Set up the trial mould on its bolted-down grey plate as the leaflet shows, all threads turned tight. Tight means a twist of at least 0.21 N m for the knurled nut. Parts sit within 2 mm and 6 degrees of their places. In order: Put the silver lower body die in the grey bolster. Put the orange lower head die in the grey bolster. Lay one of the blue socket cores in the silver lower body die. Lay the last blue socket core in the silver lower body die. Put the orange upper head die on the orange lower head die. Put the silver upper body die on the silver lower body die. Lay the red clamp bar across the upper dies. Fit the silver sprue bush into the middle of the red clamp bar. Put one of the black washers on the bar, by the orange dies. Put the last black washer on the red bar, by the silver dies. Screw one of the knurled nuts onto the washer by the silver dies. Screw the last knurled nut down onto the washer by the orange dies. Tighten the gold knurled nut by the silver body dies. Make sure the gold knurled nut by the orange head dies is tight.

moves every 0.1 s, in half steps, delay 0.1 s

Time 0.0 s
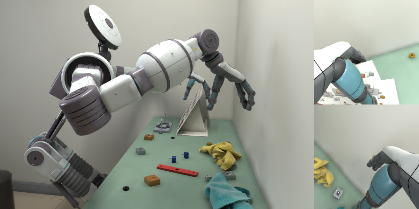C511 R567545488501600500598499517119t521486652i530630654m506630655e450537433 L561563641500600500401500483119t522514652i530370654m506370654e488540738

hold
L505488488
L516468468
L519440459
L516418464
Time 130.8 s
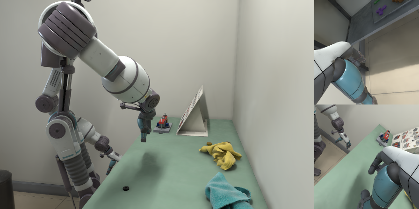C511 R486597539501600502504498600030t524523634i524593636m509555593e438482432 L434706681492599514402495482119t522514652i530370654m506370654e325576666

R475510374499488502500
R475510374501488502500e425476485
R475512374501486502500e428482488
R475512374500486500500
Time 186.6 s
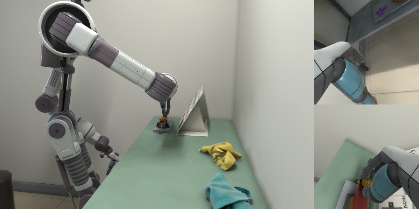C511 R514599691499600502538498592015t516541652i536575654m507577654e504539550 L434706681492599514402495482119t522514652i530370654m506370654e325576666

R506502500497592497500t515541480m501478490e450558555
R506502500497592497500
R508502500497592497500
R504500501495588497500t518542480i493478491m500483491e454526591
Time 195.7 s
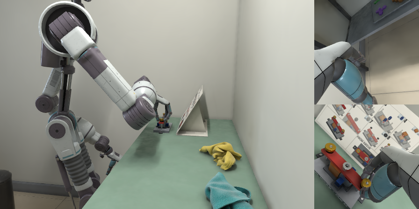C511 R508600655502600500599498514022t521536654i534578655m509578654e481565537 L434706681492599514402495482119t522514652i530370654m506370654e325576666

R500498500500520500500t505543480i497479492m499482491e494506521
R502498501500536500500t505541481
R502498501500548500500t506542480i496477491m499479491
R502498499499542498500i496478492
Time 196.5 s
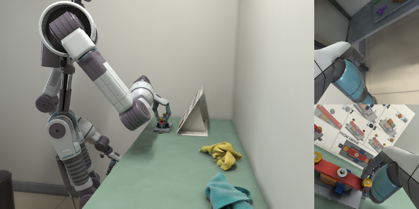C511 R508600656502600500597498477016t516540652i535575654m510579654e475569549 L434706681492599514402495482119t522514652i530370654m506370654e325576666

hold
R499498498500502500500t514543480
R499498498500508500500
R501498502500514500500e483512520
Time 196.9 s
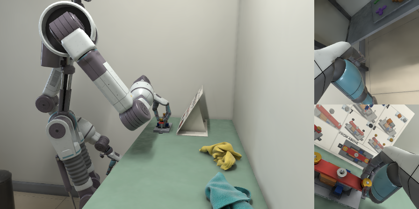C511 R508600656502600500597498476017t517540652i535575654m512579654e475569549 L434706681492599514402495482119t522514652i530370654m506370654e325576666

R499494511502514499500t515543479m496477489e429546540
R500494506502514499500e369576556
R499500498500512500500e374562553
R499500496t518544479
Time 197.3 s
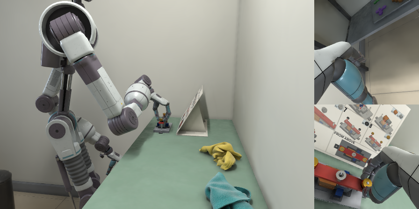C511 R508600656501600500594499466016t515540652i535574654m510579654e460579557 L434706681492599514402494482119t522514652i530370654m506370654e325576666

hold
hold
hold
hold
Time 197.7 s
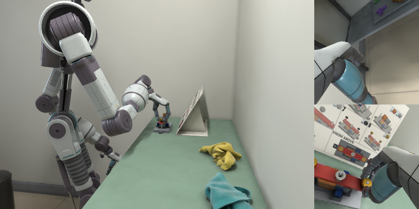C511 R508600656502600500594498466016t517540652i535575654m510579654e452582560 L434706681492599514402495482119t522514652i530370654m506370654e325576666

R500500500t514533487i496485494m498482492
Rt505512497i498495498m499494498
Rt500499500i500501500m501500500
R499498498m500501500
R499484498t501500500
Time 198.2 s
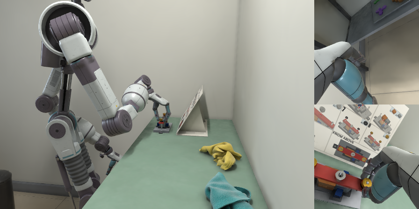C511 R508600656502600500594498465019t516539652i535576654m510580654e452582560 L434706681492599514402495482119t522514652i530370654m506370654e325576666

R501468502500496500500t501500500i499500500m500501500
R503450516500468500500t501498500i500502500m500503500
R506446534498436501500t502493500i500506500m500506500
R515464564501418502500t503490500i499510500m499509500
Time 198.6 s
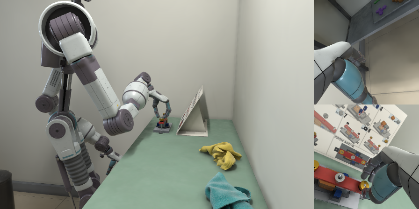C511 R508593657502600500597498475022t517537652i535578654m510581654e455581559 L434706681492599514402495482119t522514652i530370654m506370654e325576666

R519488592502410501500t503489500i499511500m499511500e567464486
R520500609502408501500m499507500e572456495
R520500609502408501500t502497500i499504500m500502500e572452503
R518508595504410501500t501499501e565452501
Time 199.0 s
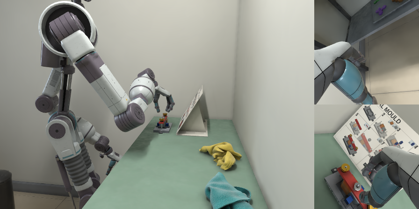C511 R512589675502600499592499538045t520526652i534590654m509593654e470572557 L434706681492599514402494482119t522514652i530370654m506370654e325576666

R514520573507418502500m500498501
R510524541507440502500m500499500
R507526515505464503500
R501518504504482501500
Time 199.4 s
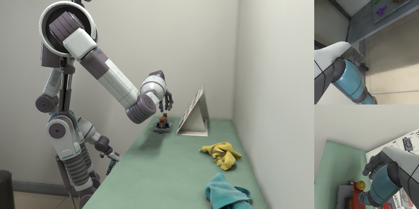C511 R515592691502600500556499583046t521525653i534591654m509592655e482563558 L434706681492599514402495482119t522514652i530370654m506370654e325576666

hold
hold
hold
R500510500t501502500m500499501
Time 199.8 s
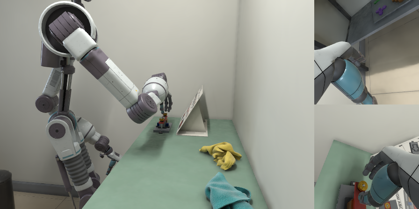C511 R515594691502600502550498587046t521525653i534591654m509591654e483563556 L434706681492599514402495482119t522514652i530370654m506370654e325576666

R500520500t501506500i500496501m500495501
R499524498t500509500i500492500m500492500
R500522500t500511500i500490500m500490500
R501514502t500511500i500489500m500490500
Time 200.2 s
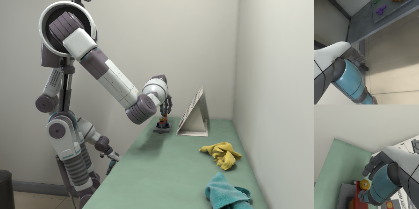C511 R515598691501600502550497587037t521530653i534587655m509587655e481564556 L434706681492599514402495482119t522514652i530370654m506370654e325576666

Rt500511500i500489500m500489500
Rt500502499i500499500m500499499
R500500500t502520493i499494497m499493495
Rt505537484i497486493m498485491
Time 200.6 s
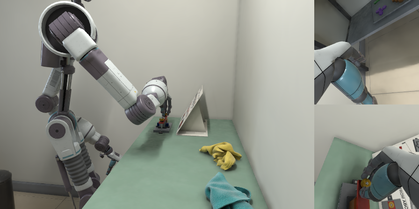C511 R515599692501600502550497587022t521536654i534578655m510578656e481564556 L434706681492599514402495482119t522514652i530370654m506370654e325576666

R501500502500502500500t506544479i497480492m498480490
R501498502500512500500t506542480
R501496502500526500500t507543480i497478492m500479491
R501498504500544500500m500481492
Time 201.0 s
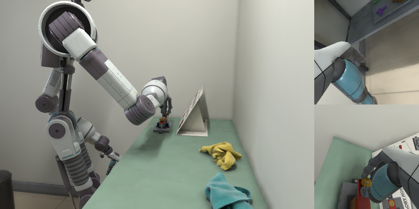C511 R515600691501600502553498585016t521540652i535578654m507576653e480565556 L434706681492599514402495482119t522514652i530370654m506370654e325576666

R501498504500558500500e460526539
R501498502499552498500t510543479m499480491
R501498502499536498500
R502498501499520498500t515542479i494481492m499478489
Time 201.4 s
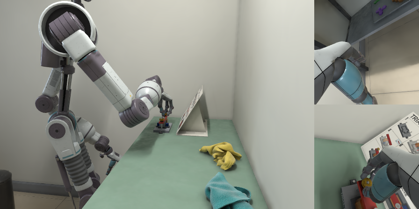C511 R514600691501600502578498562015t514541652i536575653m508578654e472570563 L434706681492599514402495482119t522514652i530370654m506370654e325576666

hold
Rt516543479m498477489
R504498499498502501500
Rt517544479i496480492
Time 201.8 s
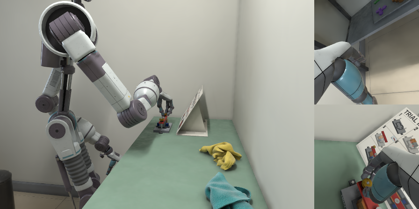C511 R514600692502600502583497555016t514540652i534575654m508578654e470571565 L434706681492599514402495482119t522514652i530370654m506370654e325576666

hold
hold
R504498499500506500500
R504498499500512500500t517544479
R502498499500514500500
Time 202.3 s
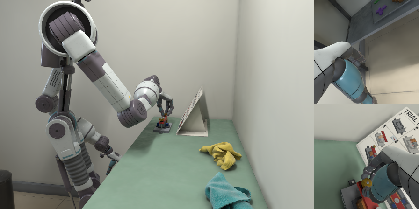C511 R514600692502600501584498554016t516540652i534576654m508577654e470571565 L434706681492599514402495482119t522514652i530370654m506370654e325576666

R502498499500512500500
Rt517544478i496477490m500482491
hold
hold
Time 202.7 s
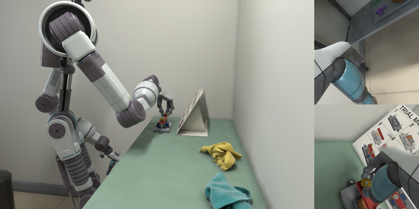C511 R515600691502600502588498548015t517540652i535577654m507574653e469572567 L434706681492599514402495482119t522514652i530370654m506370654e325576666

R501500502t509523492i497488496m501492496
R501500504t499500500i499500500m500501500
Rt499499500i499500500
R499496502498502501500i499501500m500501500
R499486502t501500500m500501500
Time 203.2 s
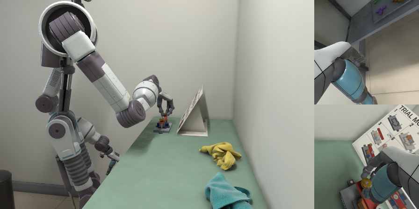C511 R515600691502600501588498548019t515538652i535578654m507575653e468572567 L434706681492599514402495482119t522514652i530370654m506370654e325576666

R500470500i500501500m500501500
R497444490t501496500i500504500m500504500
R491426476t503491500i499509500m501509500e520488490
R481432445t504489501i499511500m501512501e516496464
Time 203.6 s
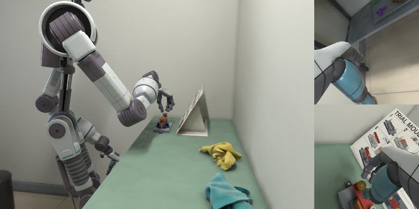C511 R514591690502600501588498547024t517535652i535581654m507579653e470571568 L434706681492599514402495482119t522514652i530370654m506370654e325576666

R475446418t503491501i499509500m501511501e504508438
R469458403t502495501m501506501e497514426
R466460400i500501500e496512424
R468466407t501499500e495508428
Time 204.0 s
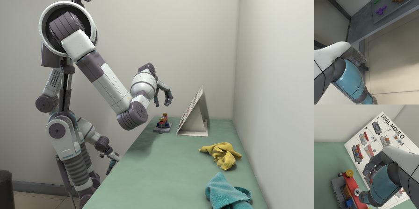C511 R508579672502600502588497547046t520525653i534592654m508591654e471572556 L434706681492599514402495482119t522514652i530370654m506370654e325576666

R473470418498500501500
R482478439
R489488462
R493494483
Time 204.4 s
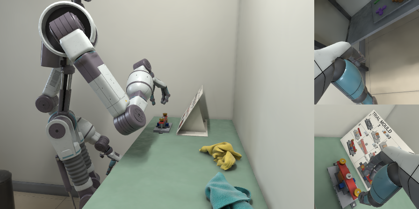C511 R503573657502600502588497547046t521525653i534591654m509591655e470573542 L434706681492599514402495482119t522514652i530370654m506370654e325576666

hold
hold
hold
hold
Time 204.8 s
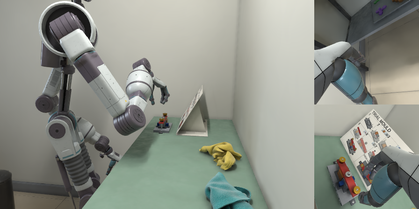C511 R502572656502600501588498547046t521525653i534591654m509591655e470573541 L434706681492599514402495482119t522514652i530370654m506370654e325576666

hold
hold
hold
hold
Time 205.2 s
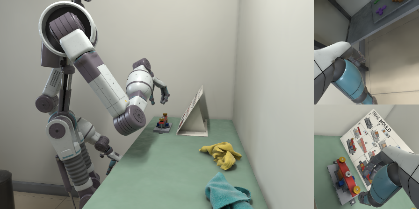C511 R502572655502600501588498547046t521525653i534591654m509591655e470573541 L434706681492599514402495482119t522514652i530370654m506370654e325576666

hold
hold
hold
hold
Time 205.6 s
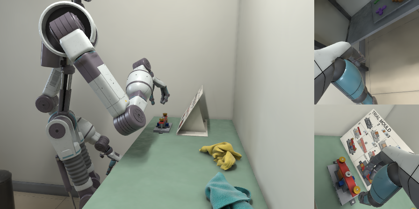C511 R502573656502600501588498547046t521525653i534591654m509591655e470573541 L434706681492599514402495482119t522514652i530370654m506370654e325576666

done
